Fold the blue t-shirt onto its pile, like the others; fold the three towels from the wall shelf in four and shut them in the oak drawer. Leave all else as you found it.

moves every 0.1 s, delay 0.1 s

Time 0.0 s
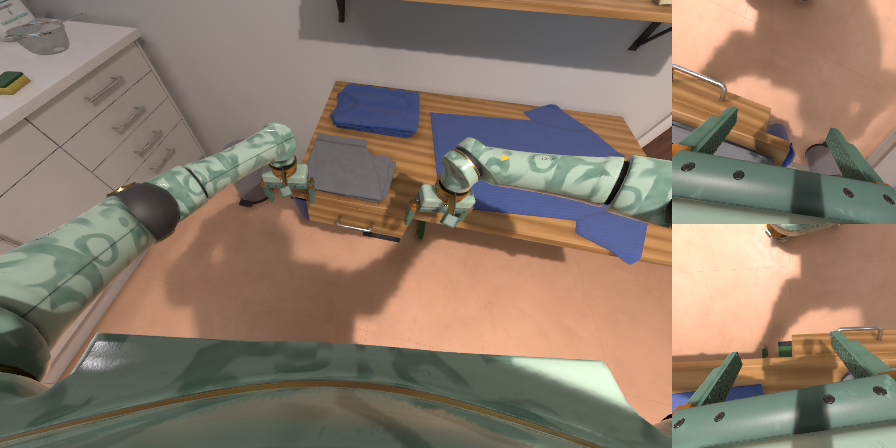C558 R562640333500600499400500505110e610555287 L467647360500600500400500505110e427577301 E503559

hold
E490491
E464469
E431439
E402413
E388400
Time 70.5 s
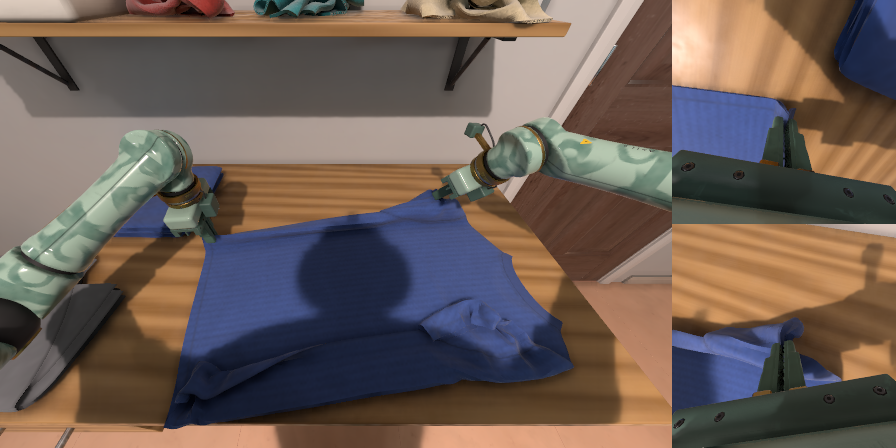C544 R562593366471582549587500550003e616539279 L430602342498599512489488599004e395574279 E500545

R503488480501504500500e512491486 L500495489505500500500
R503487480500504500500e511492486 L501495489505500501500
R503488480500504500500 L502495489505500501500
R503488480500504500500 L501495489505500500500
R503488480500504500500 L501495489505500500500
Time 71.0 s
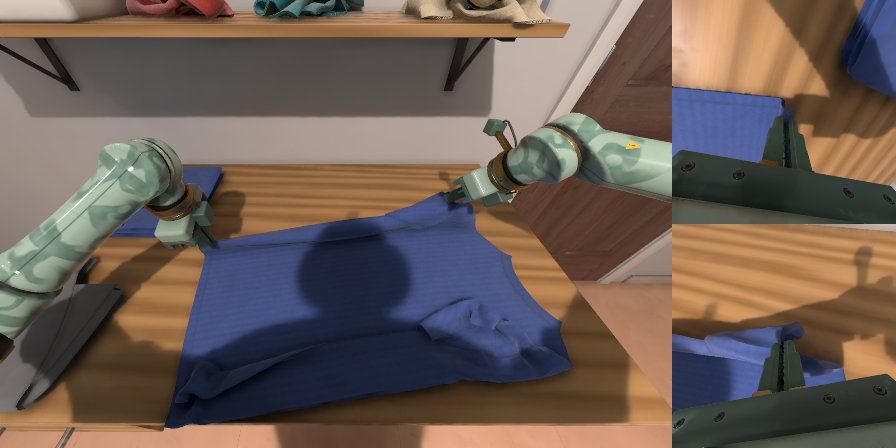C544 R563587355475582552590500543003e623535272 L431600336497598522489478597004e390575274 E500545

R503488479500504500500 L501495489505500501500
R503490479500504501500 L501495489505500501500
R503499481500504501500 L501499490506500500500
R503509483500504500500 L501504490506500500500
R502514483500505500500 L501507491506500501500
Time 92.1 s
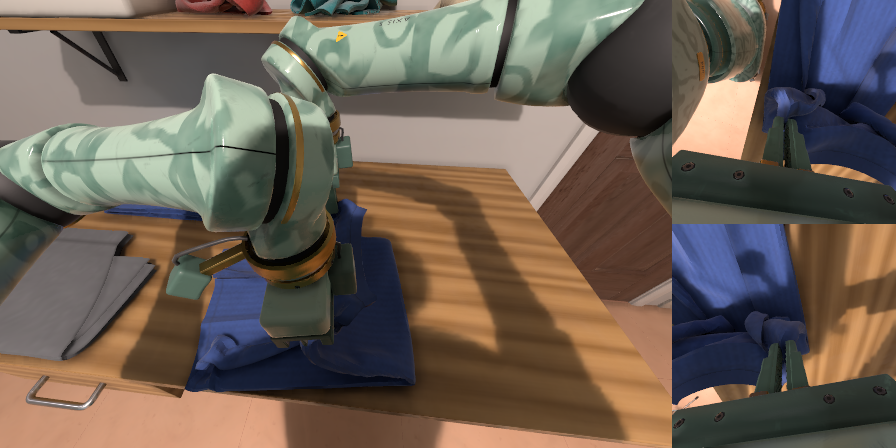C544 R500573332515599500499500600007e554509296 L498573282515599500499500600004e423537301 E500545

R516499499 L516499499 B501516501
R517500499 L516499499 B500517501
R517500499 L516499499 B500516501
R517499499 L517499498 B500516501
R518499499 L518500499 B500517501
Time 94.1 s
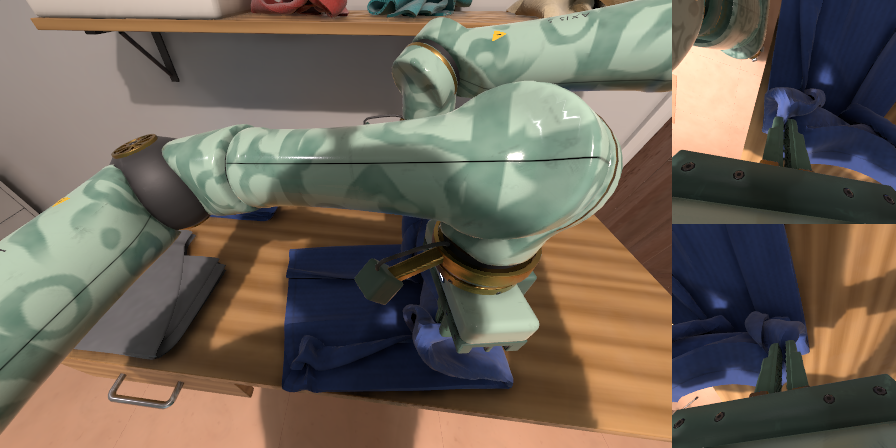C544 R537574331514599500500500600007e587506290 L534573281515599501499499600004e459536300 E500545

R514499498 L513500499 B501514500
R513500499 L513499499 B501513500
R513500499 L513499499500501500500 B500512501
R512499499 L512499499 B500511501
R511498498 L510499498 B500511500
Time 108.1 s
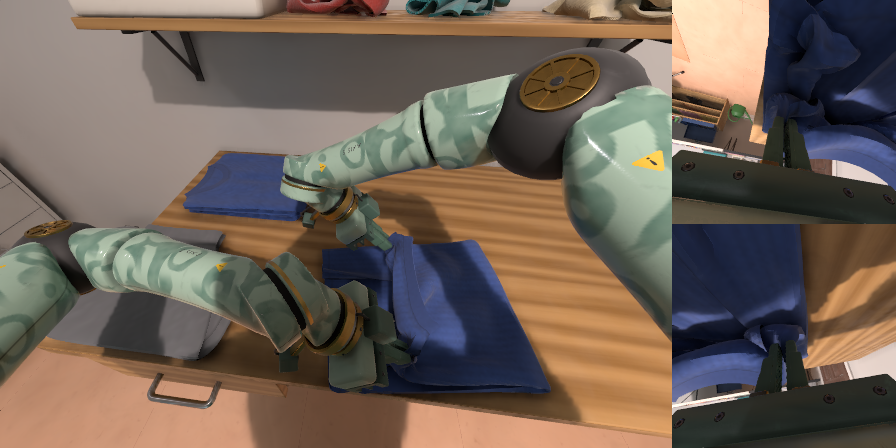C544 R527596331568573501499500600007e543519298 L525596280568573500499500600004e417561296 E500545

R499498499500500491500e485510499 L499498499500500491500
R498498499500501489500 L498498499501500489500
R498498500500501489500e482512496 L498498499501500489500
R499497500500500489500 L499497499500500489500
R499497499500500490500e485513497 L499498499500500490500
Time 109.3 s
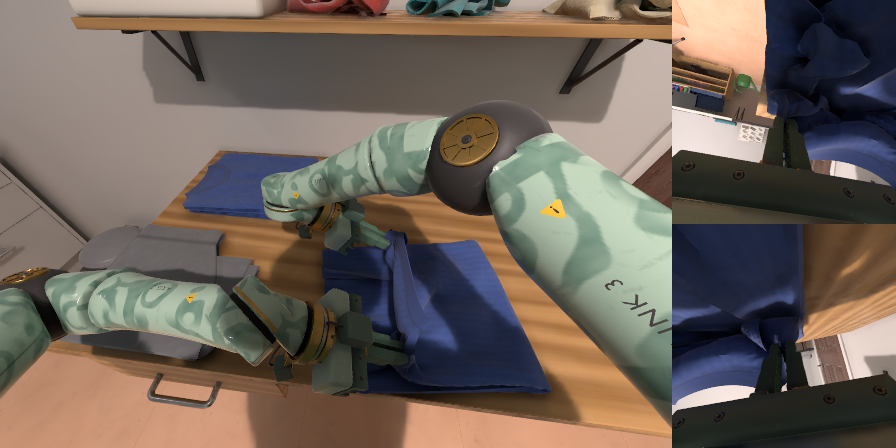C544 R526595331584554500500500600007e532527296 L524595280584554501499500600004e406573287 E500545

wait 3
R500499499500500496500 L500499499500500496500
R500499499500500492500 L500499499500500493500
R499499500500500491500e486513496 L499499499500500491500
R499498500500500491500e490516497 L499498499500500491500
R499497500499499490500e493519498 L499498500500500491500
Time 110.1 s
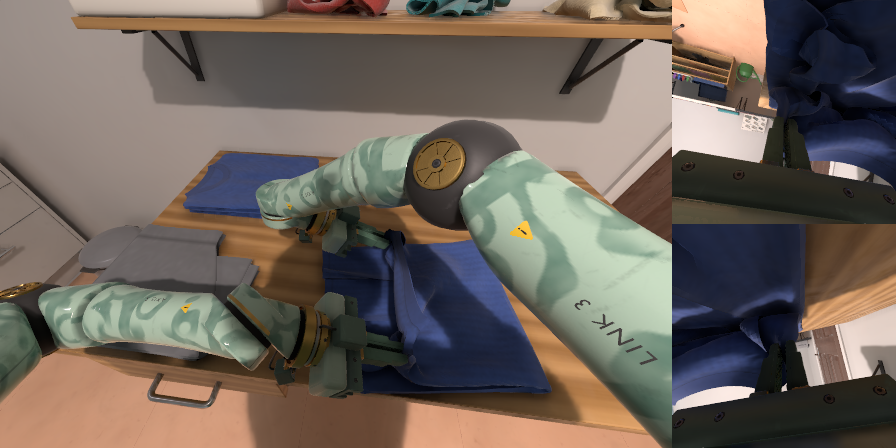C544 R526594331589545500500500600007e527530294 L524594279589545500500500600004e404577283 E500545

R499498499500500492500e497519500 L498498500500499492500
R499501498 L499500499500499495500
L500500499
R500499499500500499500
hold
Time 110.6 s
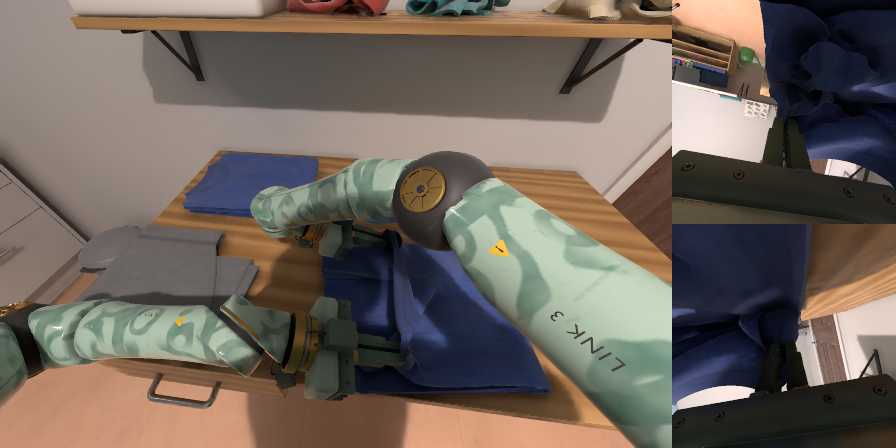C544 R525594331593537500500500600007e525537294 L523594279593537501499500600004e400580278 E500545

hold
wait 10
R500500500
hold
hold
hold
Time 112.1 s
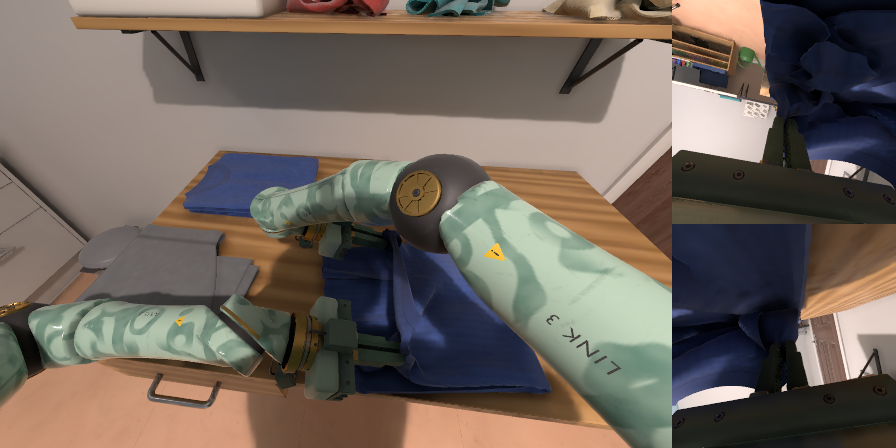C544 R525594331593536500500500600007e525537294 L523594279593537501499500600004e400580278 E500545

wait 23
B500507500
B500518500
B500528500
B500529500
B500519500
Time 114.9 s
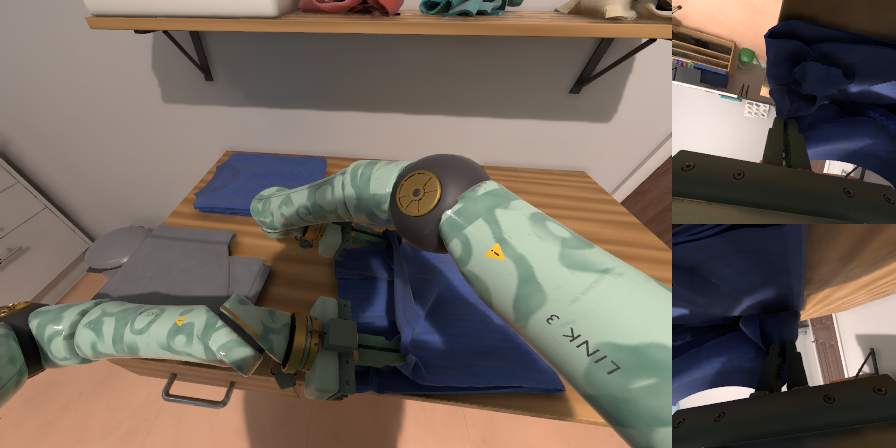C544 R525594331593536500500500600007e527537294 L523594279593537501499500600004e402580278 E500545

hold
hold
hold
hold
hold
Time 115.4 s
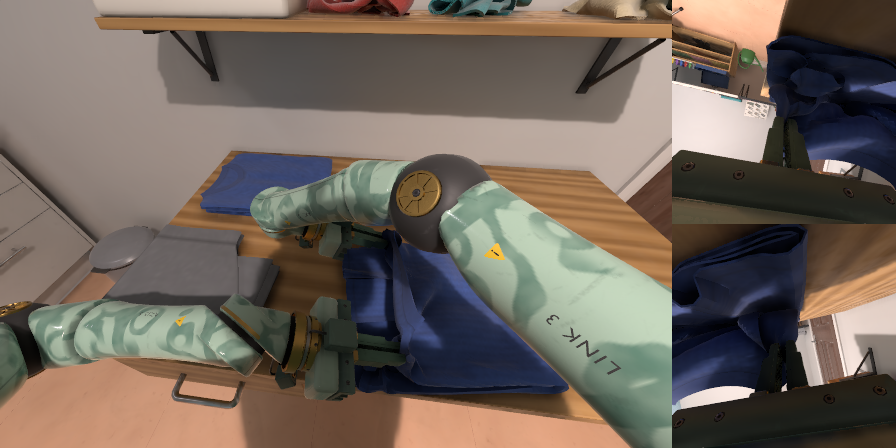C544 R525594331593536500500500600007e525537294 L523594279593537501499500600004e400580278 E500545

hold
hold
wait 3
R500500499500500500506 L500500500500500500510
R500500499500500500519 L500500500500500500522
L500501500
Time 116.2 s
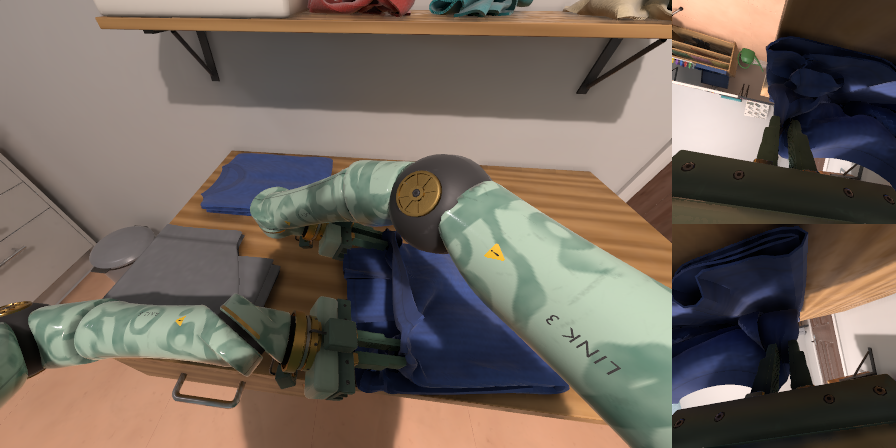C544 R525594331593536500500500600025e525538294 L523594280593537501499500600024e400580278 E500545

R501500499500500500512 L500501500500500500513
hold
R499500499500499501500 L499500499
R493498499500499506500 L493498499500501505500
R487496498500500511500 L486496499500501511500
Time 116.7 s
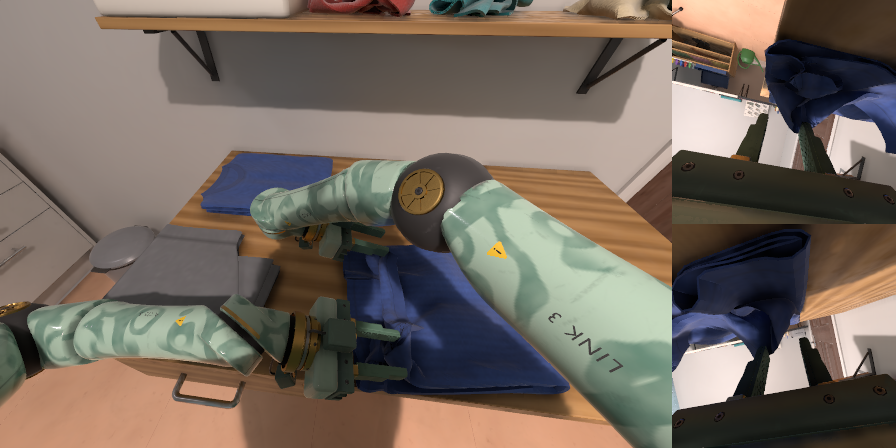C544 R525595330593538501499500600038e525537294 L523595280593538501499500600039e400580278 E500545

R484495498500501513500e506489502 L484495500500500513500
R483494498500500513500e505487501 L483496499500500514500
R483495498500500513500e506488501 L483496499500500514500
R484495498500500512500e506491502 L484496499500500512500
R490497499500500508500e505494501 L490497499500500508500
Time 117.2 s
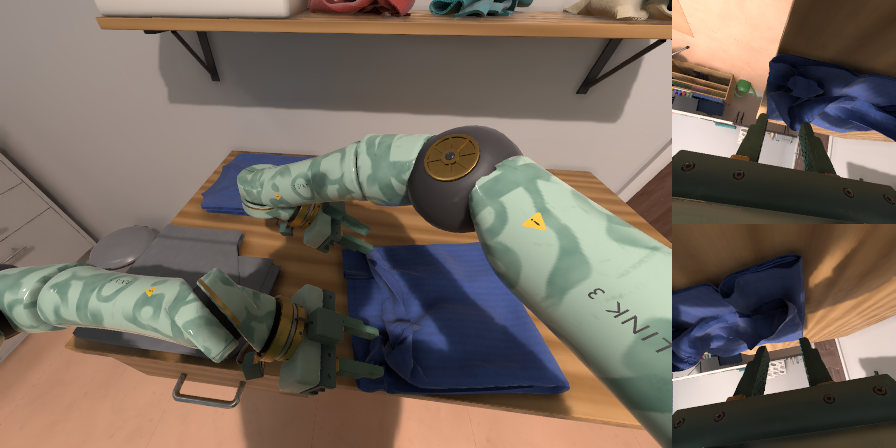C544 R516592330581558500499500600038e528532295 L514592280581559501499500600039e398567284 E500545

hold
hold
hold
hold
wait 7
R508496501502503505500 L501497502500501505500
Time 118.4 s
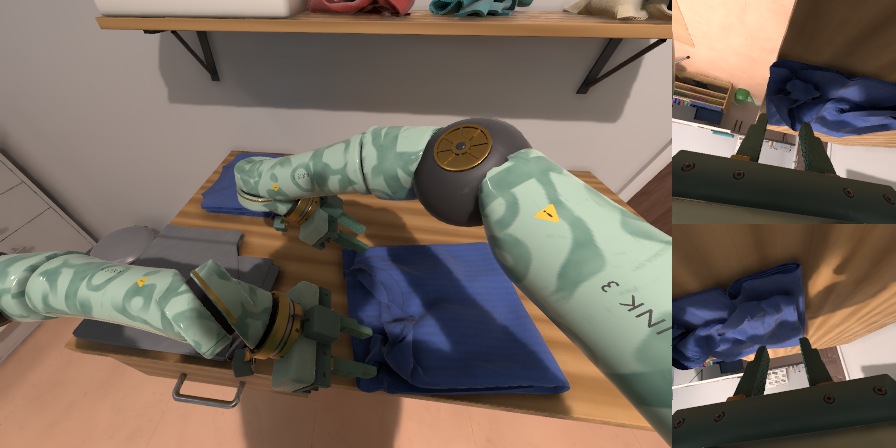C544 R514592330578562500499500600038e530530296 L512592279578562501499500600039e397563286 E500545

R515492502504506511503 L503494503500501510500
R519490503505508514500e543484511 L505493504500500513500
R518490502505508513500e541487508 L504494504500500513500
R517490502505507513500e542490506 L502494503500500512500
R517490503505507513500e542494504 L503493503500500512500
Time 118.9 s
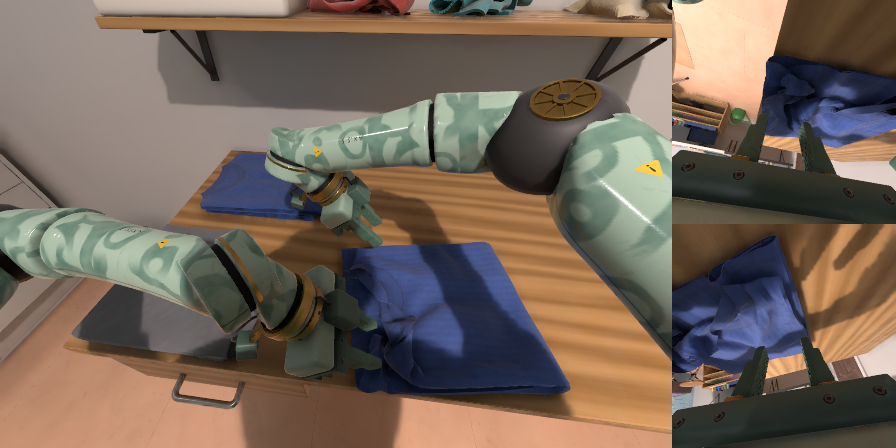C544 R522588331564577498511493599041e546525300 L513589281565576500499500600039e406552294 E500545

R518489503505508513500 L503493504500500512500
R518489503505508513503 L503493504500500512500
R517490503505507513500 L503493504500500512500
R517490503505507513500 L503492504501500512500
R517489503505508513500 L502492504501500512500
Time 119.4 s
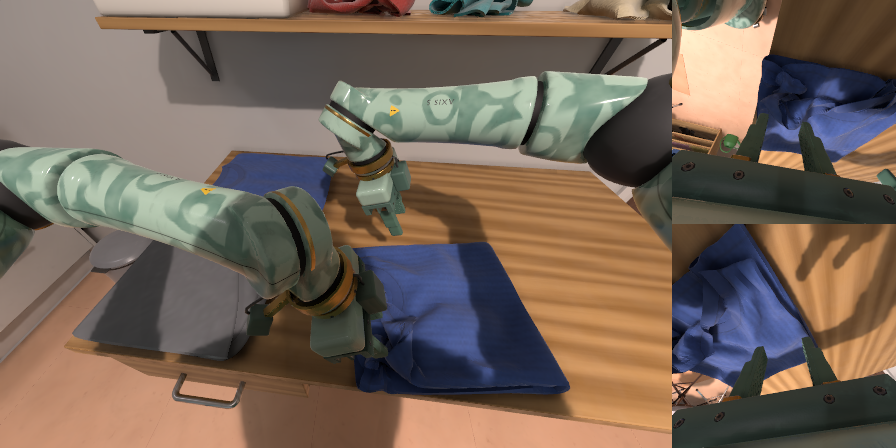C544 R532582333543590498527489596044e570523300 L515585284546589500499500600039e418536300 E500545

R518490503505508512500 L503493503500500512500
R522494503505508511500 L507498504500500512500
R526498502505510510500 L512502506500500511500
R529500501506511510500 L514504507500500510500
R529500501506511510500 L513504507500500509500
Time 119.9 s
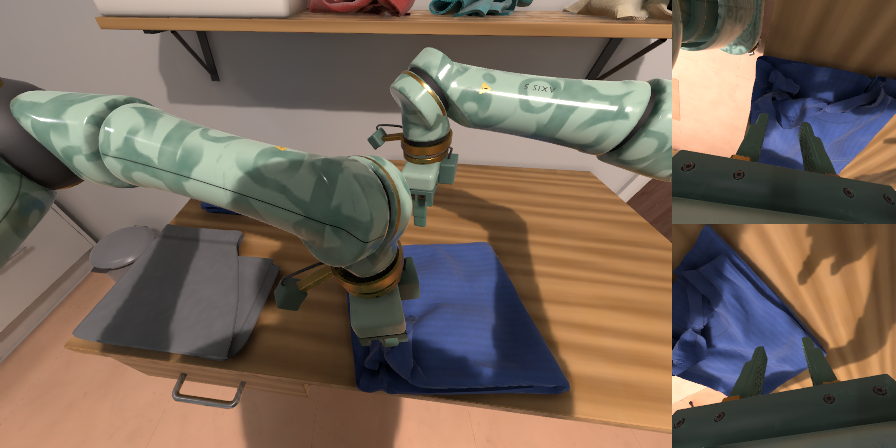C544 R543579335522598503546487588044e591527295 L519584287526597500499500600039e433524301 E500545

R529500501506510509500 L513504506500500509500
R528500502506510509500e532517481 L513504507500500510500
R529500502506511510500 L513504507500500510500
R530500502506511510500 L514504507501500510500
R529499502506511509500 L514503506501500509500
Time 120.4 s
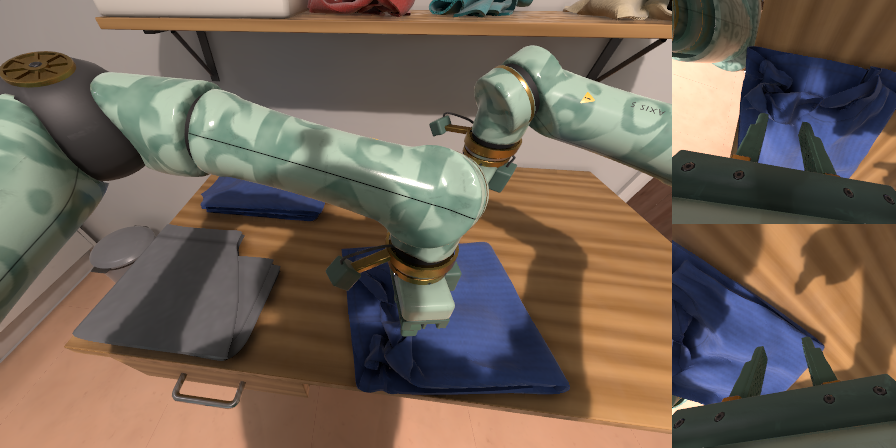C544 R559579336505599512565488575044e610535285 L526587291508600499499501600039e449521300 E500545

R529499502506511509503 L513503506500500509500
R529499502506510510500 L513503506500500509500
R528499502506511510500 L512504506500500509500
R524501501506513507500 L507507504501500507500
R518503501506515504500 L502511501501500504500
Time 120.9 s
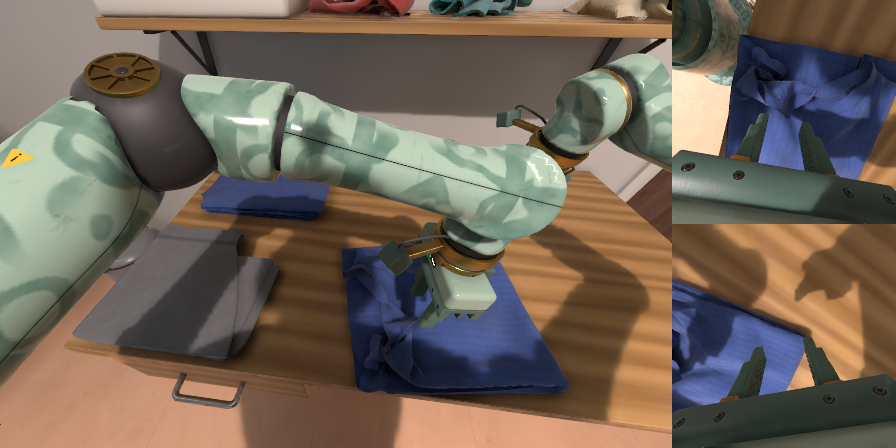C544 R575579337491597523581494558047e623541271 L533589294490600499499501600039e466520295 E500545

R515503501506516504500 L500513500500500502500
R515503500506516504500 L500513500500500502500
R516503500506516504500 L500512499500500503500
R516504500506516503500 L500512499500500503500
R516504500506516503500 L499513499500500502500
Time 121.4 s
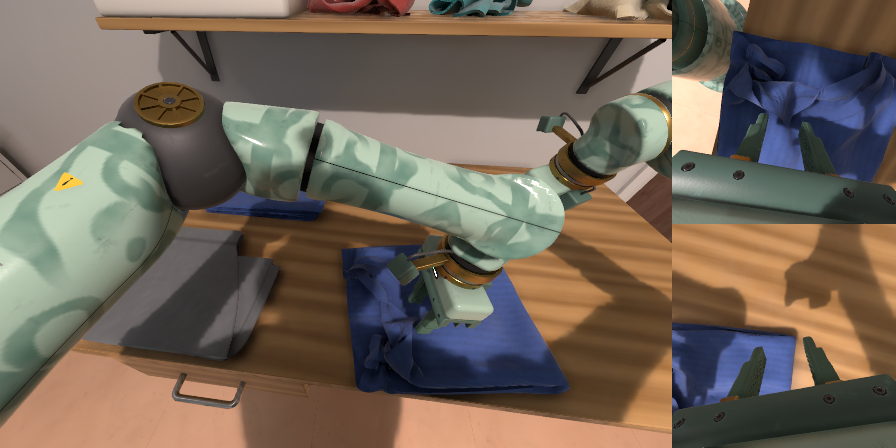C544 R584581338493593537595495531047e629545261 L533596294484599499499500600039e471524294 E500545

R516503500506516504500 L499513500501500502500
R516503500507516504500 L500512500501500502500
R515503499506515503500 L500511499500500502500e505513500
R509501499503510502500 L500507499500500502500e502510500
Le501505500
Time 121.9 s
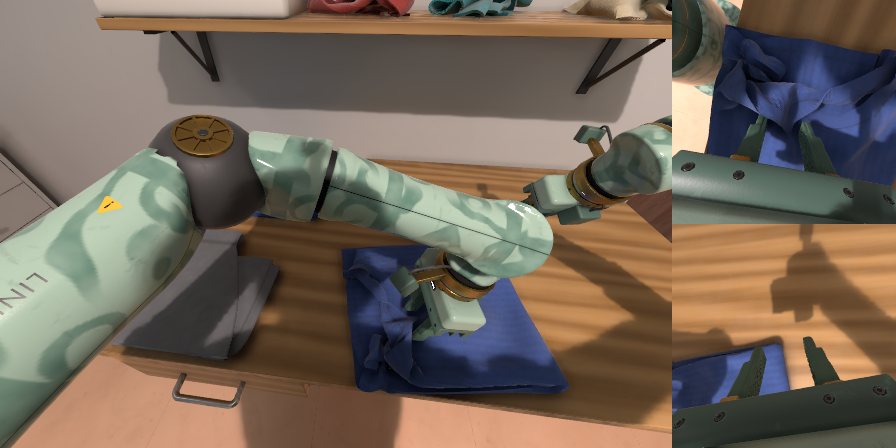C544 R592584338499588547600500502047e633546253 L533603294480598500499500600039e474529294 E500545

hold
hold
L499500500500500500491
L498500500500500500481
hold
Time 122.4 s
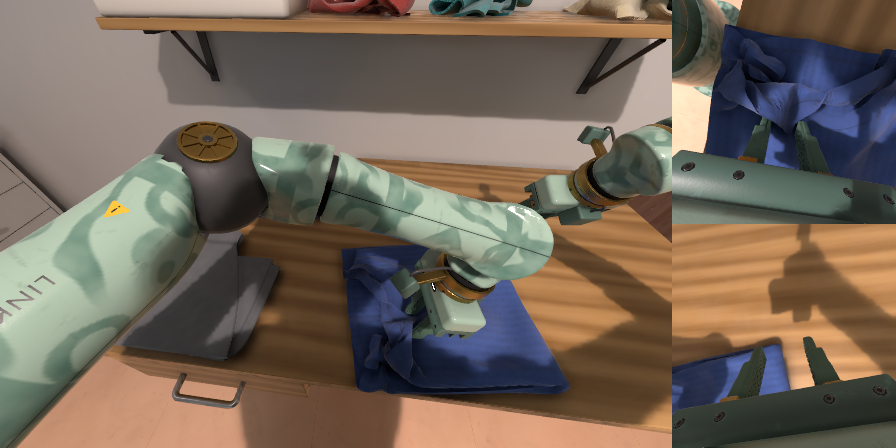C544 R592584338500588548600500500047e633546253 L533603294480598500499500600020e475530294 E500545

L498499500500500500490
L498499500
L498500500500500500495
L498500500500500500495
L498500500
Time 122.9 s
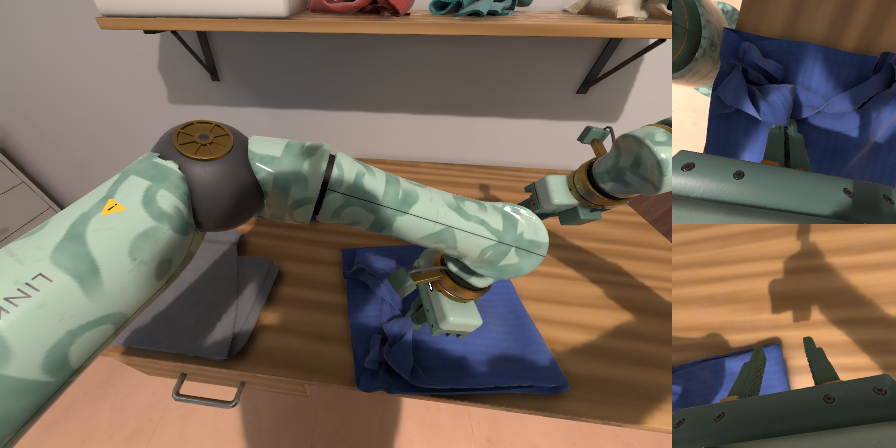C544 R592584338500588548600500501047e633546253 L532603295480598500499500600002e474530294 E500545

hold
hold
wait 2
L494493497500500495500
L489486496500500490500
L487483495500500489500
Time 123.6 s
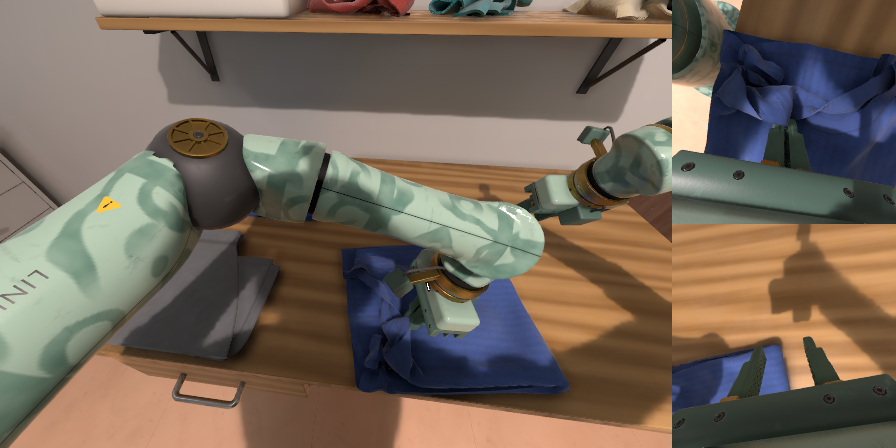C544 R592584338500588548600500501047e633546253 L531602294482598500499500600002e471530296 E500545

L488483494500500489500
L489484495500500489500
L488485495500500489500
L485492495500500489500
L484499495499500488500
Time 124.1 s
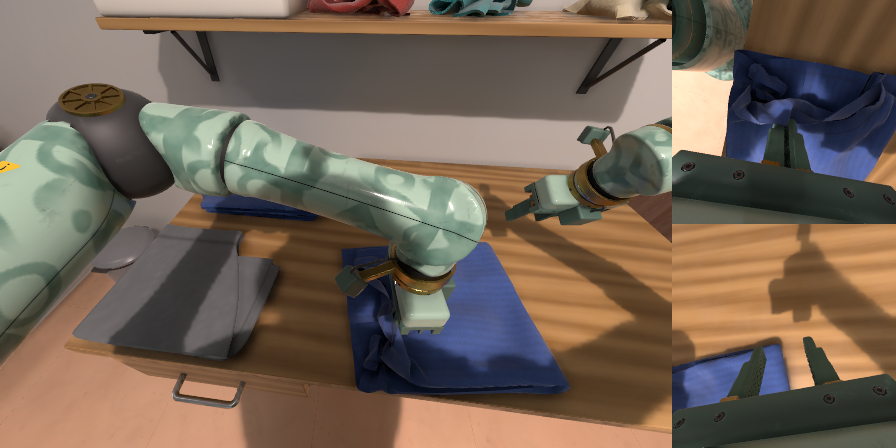C544 R592584338500588548600500501047e633546253 L525594292504600501499499600002e452526301 E500545

L484502495499500487500
L483503495500500487500
L483503494500500487500
L483503494500500487500
L485506495499500487500
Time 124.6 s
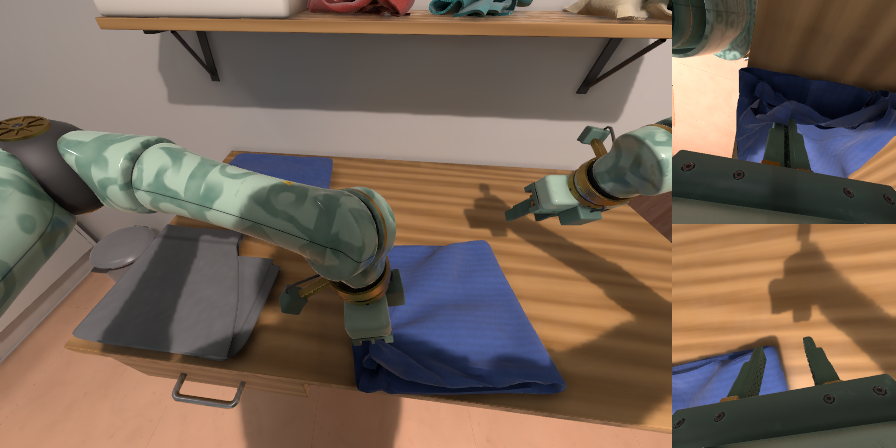C544 R592584338500588548600500501047e633546253 L516594289528596501499500600002e430534302 E500545

L486510496499500487500
L486511496500500487500
L487510496500500488500
L492506497500500493500
L497502499
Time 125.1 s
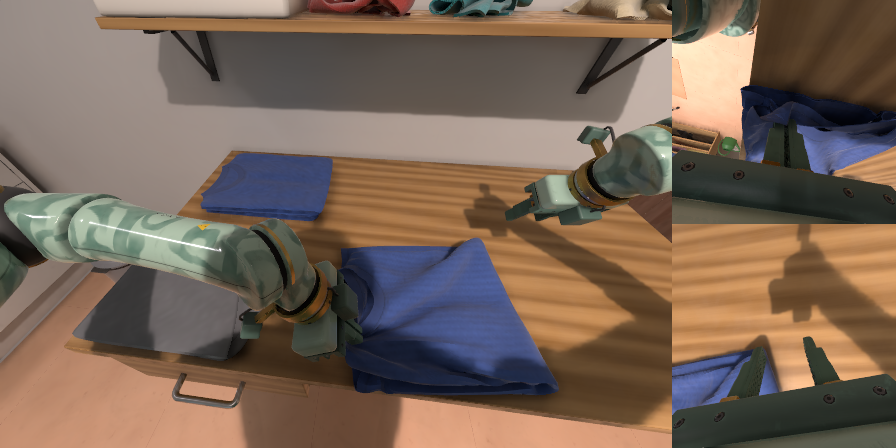C544 R593584338500588548600500501047e633546253 L508599287550586500499500600003e408549296 E500545

hold
hold
hold
hold
hold
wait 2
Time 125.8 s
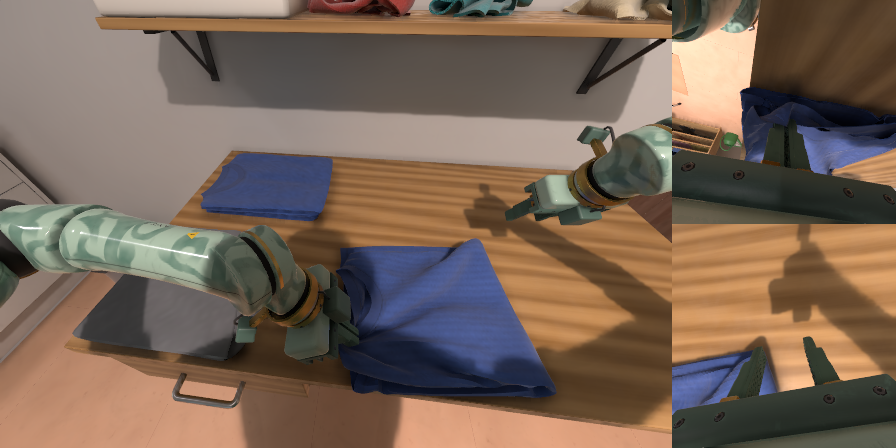C544 R592584338500588548600500501047e633546253 L507600287552585500499500600002e407551295 E500545

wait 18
L504502499
L508504499
L510505499
L509505498500500500508
L505503498
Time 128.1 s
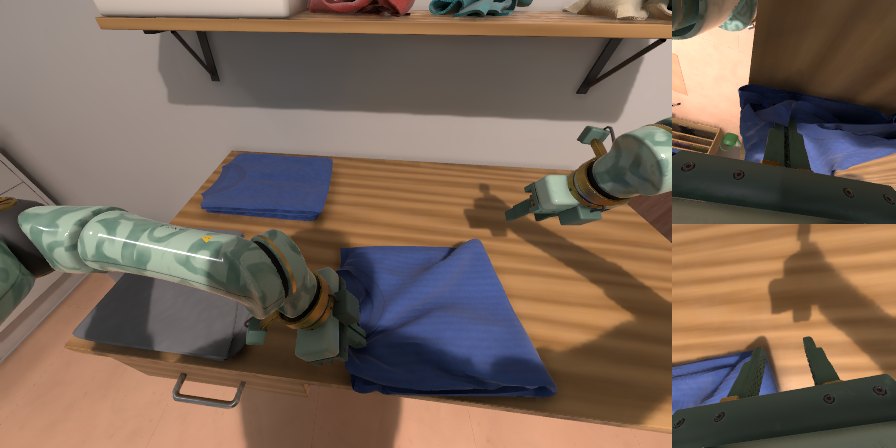C544 R592584338500588547600500501047e633546253 L511602287552586500499500600003e410552296 E500545

hold
hold
L499499500500500499511
hold
L499499500500500500511
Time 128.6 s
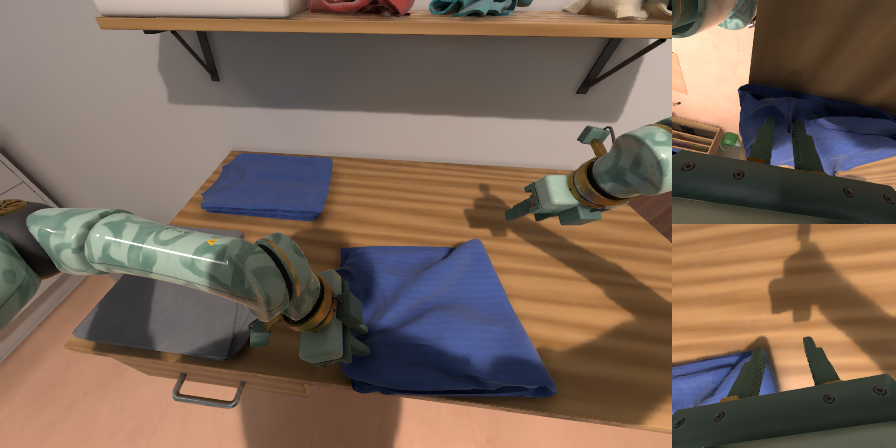C544 R592584338500588548600500501047e633546253 L511602287552585500499500600021e411553296 E500545

hold
L498499500501500500503
L489494502501500501500
L479489504500500503503
L475486505500500504500
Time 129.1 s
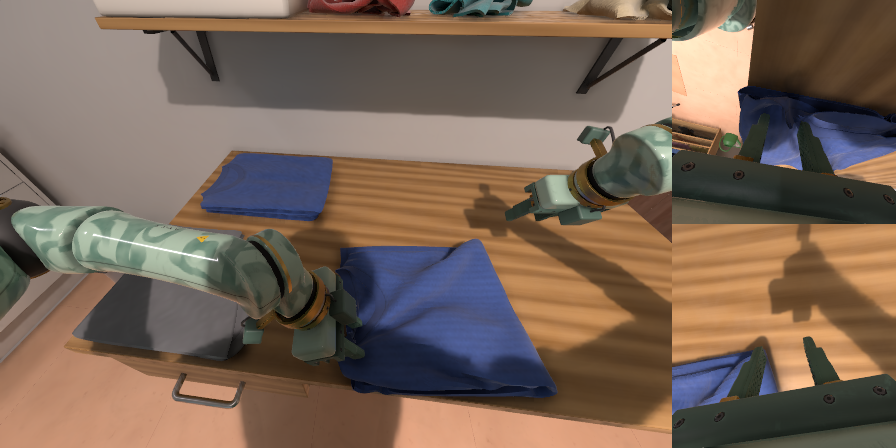C544 R592584338500588547600500501047e633546253 L508601288551586501499500600038e409552295 E500545

L476486506500501504500
L481487508501505506500
L486488511502510509500
L489488513503513511500
L490488513504513511504
